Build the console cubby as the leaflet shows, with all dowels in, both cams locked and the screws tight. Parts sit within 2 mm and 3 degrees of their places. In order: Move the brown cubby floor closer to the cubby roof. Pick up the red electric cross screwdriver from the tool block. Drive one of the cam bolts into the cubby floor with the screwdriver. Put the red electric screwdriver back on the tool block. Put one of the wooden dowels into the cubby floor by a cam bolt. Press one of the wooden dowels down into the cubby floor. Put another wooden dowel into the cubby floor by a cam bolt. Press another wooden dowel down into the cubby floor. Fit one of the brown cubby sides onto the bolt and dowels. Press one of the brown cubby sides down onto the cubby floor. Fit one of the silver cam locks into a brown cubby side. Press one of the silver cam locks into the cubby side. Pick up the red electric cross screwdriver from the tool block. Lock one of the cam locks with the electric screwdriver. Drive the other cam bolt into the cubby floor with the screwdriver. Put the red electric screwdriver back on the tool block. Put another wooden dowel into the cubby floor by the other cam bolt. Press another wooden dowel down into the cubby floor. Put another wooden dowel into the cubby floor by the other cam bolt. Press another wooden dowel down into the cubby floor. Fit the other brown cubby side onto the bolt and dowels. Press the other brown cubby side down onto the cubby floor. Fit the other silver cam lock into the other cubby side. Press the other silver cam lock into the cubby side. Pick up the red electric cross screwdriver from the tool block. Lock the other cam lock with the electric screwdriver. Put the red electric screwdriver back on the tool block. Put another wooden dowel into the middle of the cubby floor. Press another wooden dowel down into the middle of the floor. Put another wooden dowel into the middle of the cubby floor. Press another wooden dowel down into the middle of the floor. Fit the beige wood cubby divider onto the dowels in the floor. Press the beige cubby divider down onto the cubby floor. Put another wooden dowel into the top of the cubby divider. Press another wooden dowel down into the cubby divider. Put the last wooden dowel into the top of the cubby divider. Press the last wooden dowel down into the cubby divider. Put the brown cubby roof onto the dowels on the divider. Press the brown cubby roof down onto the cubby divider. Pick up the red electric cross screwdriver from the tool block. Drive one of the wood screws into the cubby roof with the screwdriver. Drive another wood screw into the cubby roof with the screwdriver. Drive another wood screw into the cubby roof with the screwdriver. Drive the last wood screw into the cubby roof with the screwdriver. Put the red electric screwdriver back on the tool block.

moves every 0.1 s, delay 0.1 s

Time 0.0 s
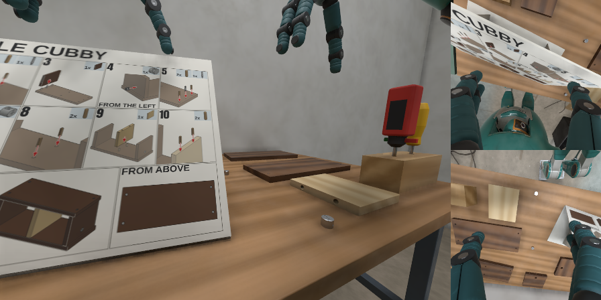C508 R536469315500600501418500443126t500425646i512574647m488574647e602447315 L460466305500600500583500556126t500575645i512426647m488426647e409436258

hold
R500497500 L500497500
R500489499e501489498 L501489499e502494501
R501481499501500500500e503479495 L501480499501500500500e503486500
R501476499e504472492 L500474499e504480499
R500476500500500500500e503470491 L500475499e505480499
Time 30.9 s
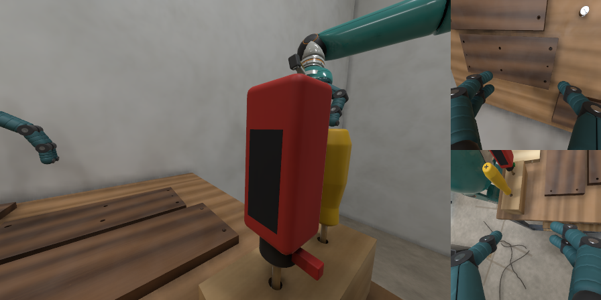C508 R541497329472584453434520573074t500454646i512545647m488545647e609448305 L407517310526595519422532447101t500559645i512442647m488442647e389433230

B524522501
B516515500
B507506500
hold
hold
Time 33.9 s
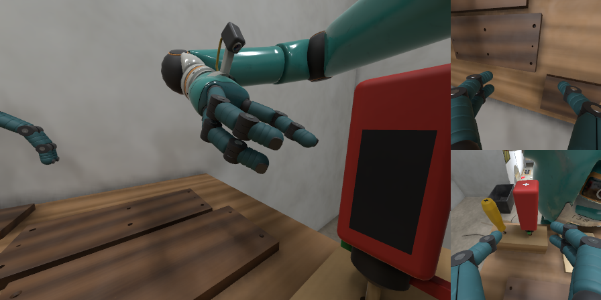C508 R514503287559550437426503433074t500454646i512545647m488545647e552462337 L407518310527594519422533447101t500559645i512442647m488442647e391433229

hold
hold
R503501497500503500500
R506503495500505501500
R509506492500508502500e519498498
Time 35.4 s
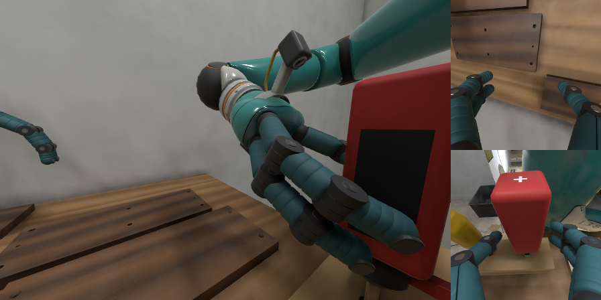C508 R524512274548551428417500445074t500454646i512545647m488545647e565464336 L407518310527594519422533447101t500559645i512442647m488442647e390433229

Rt500505500i500495500m500495500
hold
Ri500495500m500495500
Rt500504500i500495500m500495500
Rt500505500i500495500m500495500
Ri500495500m500495500
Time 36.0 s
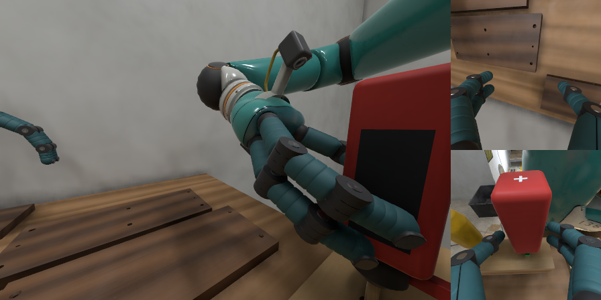C508 R524512274548551428417500445064t500459646i512540647m488540647e565464336 L407518310527594519422533447101t500559645i512442647m488442647e390433229

Rt500505500i500495500m500495500
Rt500505500i500495500m500495500
Rt500505500i500495500m500495500
Rt500505500i500495500m500495500
Rt500505500i500495500m500495500
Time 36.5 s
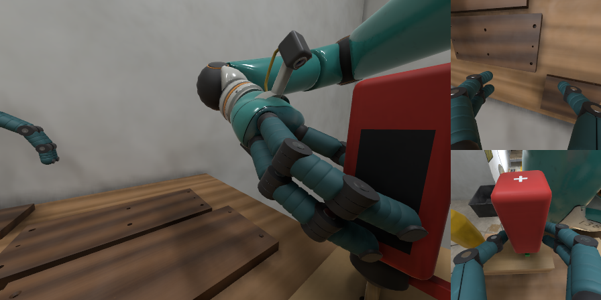C508 R524512274548551428417500445049t500466646i512533647m488533647e565464336 L407518310527594519422533447101t500559645i512442647m488442647e390433229

Rt500506500i500495500m500495500
Rt500506500i500495500m500495500
Rt500501500i500494500m500498500
Rt500514495i500489497m500489497
Rt500528488i500479493m500479493
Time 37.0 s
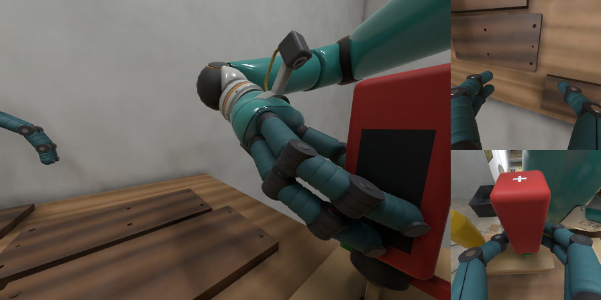C508 R524512274548551428417500445039t500471646i512527647m488528647e565464336 L407518310527594519422533447101t500559645i512442647m488442647e390433229

Rt500538480i500471488m500471488
Rt500536482
R500500500t500536482i500470488m500470488
R500497500
R500492500
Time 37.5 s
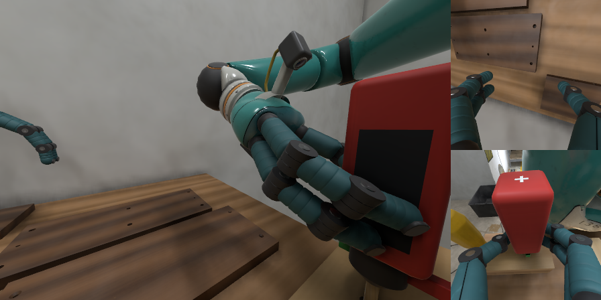C508 R524512274548551428417500445035t500474645i512526647m488527646e565464336 L407518310527594519422533447101t500559645i512442647m488442647e390433229

R500485500
R500478500
R499471500
R499465500e503481497
R500468500e505482496
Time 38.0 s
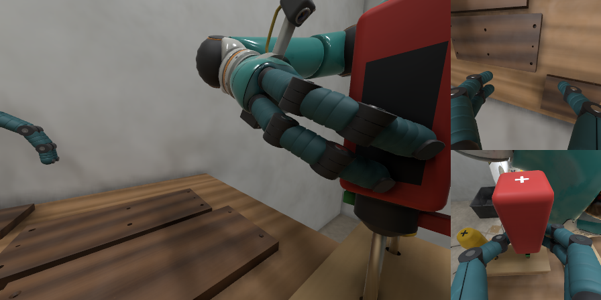C508 R524500274548551428417500444035t500474645i512526647m488527646e567460335 L407518310527594519422533447101t500559645i512442647m488442647e390433229

R500477500e502488497
R500487501
R499495501
R500498500
hold
